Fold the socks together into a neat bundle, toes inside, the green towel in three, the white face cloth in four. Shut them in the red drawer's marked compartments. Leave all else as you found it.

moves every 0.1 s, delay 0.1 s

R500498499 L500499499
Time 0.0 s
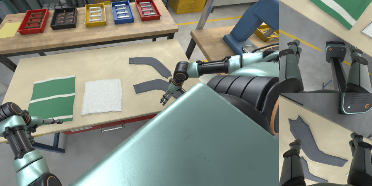C558 R547670353500600500422500438126t500425646i512574647m488574647e606566323 L374666297500600500578500562126t500575645i512426647m488426647e423618236 E462559

E510500
E535499
R501499498 E569498
E599498
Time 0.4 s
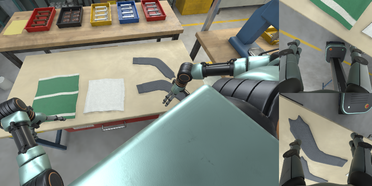C558 R555670349500600500418500443126t500425646i512574647m488574647e612567315 L379666306500600500582500557126t500575645i512426647m488426647e423618241 E466559

E615497
E613497
E591498
E558499
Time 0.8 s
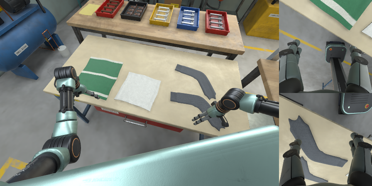C557 R598670312500600500401500485126t500425646i512574647m488574647e634566257 L420666351500600500599500515126t500575645i512426647m488426647e432618273 E492558

hold
hold
hold
hold
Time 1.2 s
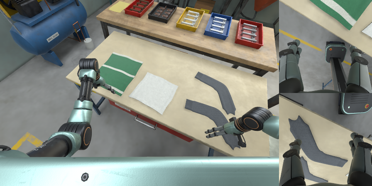C557 R607670297500600500400500499126t500425646i512574647m488574647e635566237 L438666361500600500600500500126t500575645i512426647m488426647e438618282 E500558

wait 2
R493497506500510500500t500505500i500495500m500495500 L500498500500499500500t500495500i500505500m500505500
R486495515500521500500t500512500i500488500m500488500 L502497502500497500500t500488500i500512500m500512500
R479493523501531500500t500511500i500489500m500489500 L504495503500496500500t500488500i500512500m500512500
R475492528500537499500t500510499i500490499m500490499 L505494505500495500500t500490500i500511500m500511500
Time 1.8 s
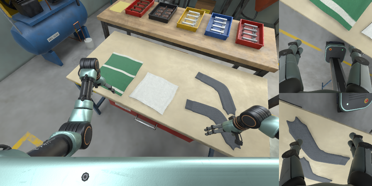C557 R605669300499600500401499514120t500431646i512568647m488568647e631577232 L438666362500600500600500502120t500569646i512432647m488432647e438618283 E500558

R472492532500542499500t500507499i500490499m500490499 L505494506500494500500t500493500i500511500m500511500
R469492535500546500500t500506500i500489500m500489500 L505494506500494500500t500495500i500511500m500511500
R469492535500546500500t500506500i500488500m500488500 L506494506501494499500t500495500i500511500m500511500
R469491536500547500500t500507500i500487500m500487500 L507493506501493499500t500494500i500511500m500511500
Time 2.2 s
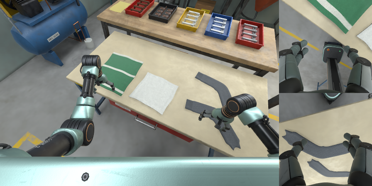C557 R594666313500600500425500566095t500442645i512554646m488554646e612606235 L441663364500600500599500510095t500558646i512446647m488446647e440616285 E500558

R469491535500547499500t500507500i500488500m500488500 L507493506500493500500t500492500i500511500m500511500
R469491535500548499500t500508500i500488500m500488500 L506492506500494500500t500492500i500511500m500511500
R469491535500548500500t500509500i500495500m500495500 L506493506500494500500t500491500i500512500m500512500
R470491536500548500500t500509500i500495500m500495500 L506493505500494500500t500491500i500505500m500505500
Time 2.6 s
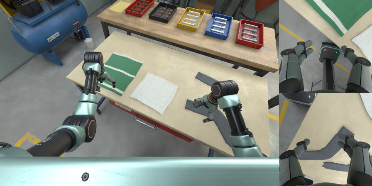C557 R582663328500600500483500598072t500450646i512539647m488539647e590621250 L444661367500600500598500519073t500550646i512459647m488459647e442614288 E500558

R470492535500547499500t500509500i500497500m500497500 L507493506500494500500t500491500i500505500m500505500
R469491535500548499500t500502500i500499500m500499500 L507492506500493500500t500491500
R470491535501547500500t500509499i500491499m500491499 L507493506500493500500t500499499i500503499m500503499
R470491535501547500500t500505500i500499500m500499500 L507493506501494500500t500490498i500510498m500510498
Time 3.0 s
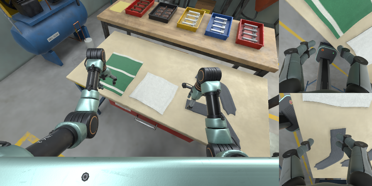C557 R569660343500600499550501587059t500460646i512535647m488535647e571624267 L447658370500600500596500528056t500539646i512467647m488467647e444612291 E500558

R470491536500548500500t500502500i500499500m500499500 L507493506501494500500t500495500i500501500m500501500
R470491535500547500500t500501500i500503500m500503500 L507493505500494500500t500489498i500506499m500506499
R470491535501547500500 L507492506500493500500t500500501i500496501m500496501
R469491535501548500500t500501500i500501500m500501500 L507493506500493499500
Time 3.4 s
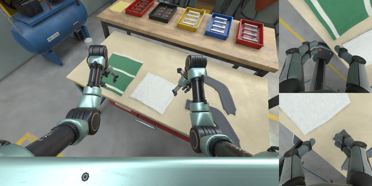C557 R557657358499600499593501538052t500464645i512533646m488533646e558619281 L450656372500600500593500537043t500532645i512472646m488472646e446610293 E500558

R473492532500544500500 L506494505500494499500
R476492529500539500500 L506494504500495500500
R481494522501531500500 L505495503500496500500
R485495516501523500500 L504495502501497500500
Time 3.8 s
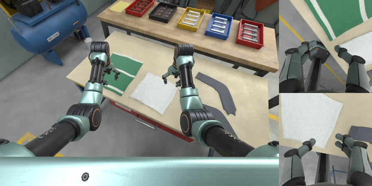C557 R546654371499600499597501476052t500465645i512534646m488534646e549610293 L453654375501600500589500545047t500533646i512469647m488469647e448607296 E500558

R492497508501513500500
hold
R500499498500501500500
L500499499
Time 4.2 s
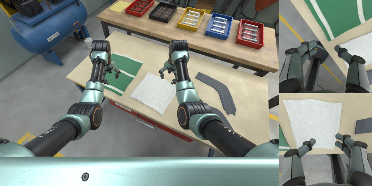C557 R542653376499600500590501456052t500465645i512534646m488534646e547606297 L454653376501600501588499547047t500533646i512468647m488468647e449606296 E500558

hold
R500502499e500502502 L500502499e499501503
R500510499e500509502 L500510499e499508503
R500518499e500517502 L500519499e499516502
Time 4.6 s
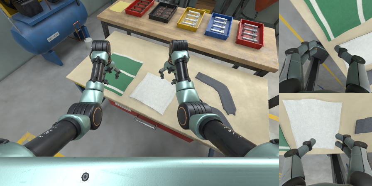C557 R542653376499600500589501455052t500465645i512534646m488534646e547606297 L454653376501600501588499547047t500533646i512468647m488468647e448606296 E500558

R500524499e501521501 L500524499e499520502
R500526499e501522501 L500526499e499521502
R500524499e500521501 L500524498e499521502
R500521499e500521501 L500521498e499520502
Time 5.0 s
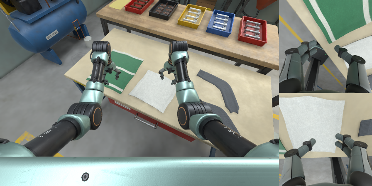C557 R542654376499600500590500455052t500465645i512534646m488534646e547606297 L454654376501600501588499547047t500533646i512468647m488468647e448606296 E500558

R500519499e500520502 L500518499e500519502
R500514498e500520502 L500514499500500500500e500519503
R500506499e500512502 L500506499e500511503
hold
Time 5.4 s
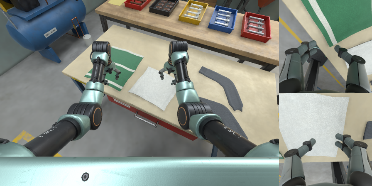C557 R542654376499600500589500455052t500465645i512534646m488534646e547606297 L454654376501600501588499547047t500533646i512468647m488468647e448606297 E500558

R500498499
hold
hold
hold
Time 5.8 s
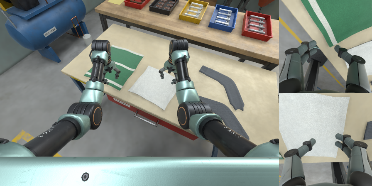C557 R542652376499600500590501455052t500465645i512534646m488534646e547606297 L454653376501600501588499547047t500533646i512468647m488468647e448606297 E500558

B502501496
B506504488
B511507478
B516510469
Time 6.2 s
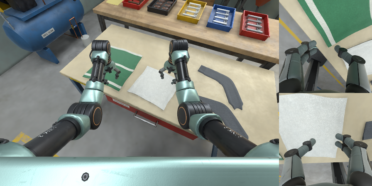C557 R541652377499600500590501455052t500465645i512534646m488534646e547606298 L453652376500600501588499547047t500533646i512468647m488468647e448606297 E500558

B521513460
B525516452
B529518444
B532519438
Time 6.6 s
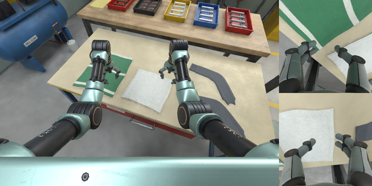C557 R542653377499600500590501455052t500465645i512534646m488534646e547606297 L454653376501600500588499547047t500533646i512468647m488468647e448606295 E500558

B536521431
B539522427
B542524422
B543524418
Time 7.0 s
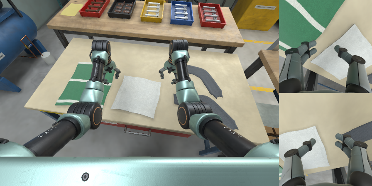C557 R542652377499600500590501455052t500465645i512534646m488534646e546606297 L454653376501600500588499547047t500533646i512468647m488468647e448606294 E500558

B544525416
B545525415
B546526412
B545525413
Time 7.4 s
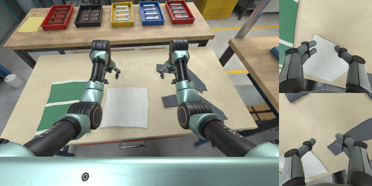C557 R542652376499600500590501455052t500465645i512534646m488534646e546606297 L454653376501600500588499547047t500533646i512468647m488468647e448606293 E500558

B545525415
B544525418
B541524421
B539523425
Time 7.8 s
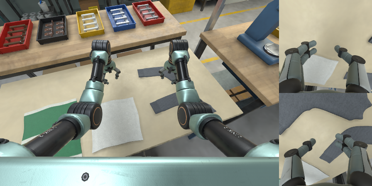C557 R542653376499600500590501455052t500465645i512534646m488534646e547606296 L454653376501600500588499547047t500533646i512468647m488468647e448606293 E500558

B536521431
B533519436
B529517444
B525515452
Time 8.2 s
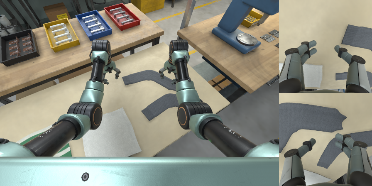C557 R542653376499600500590500455052t500465645i512534646m488534646e547606296 L454653376501600500588499547047t500533646i512468647m488468647e448606294 E500558

B521513459
B516510467
B512508476
B507505486
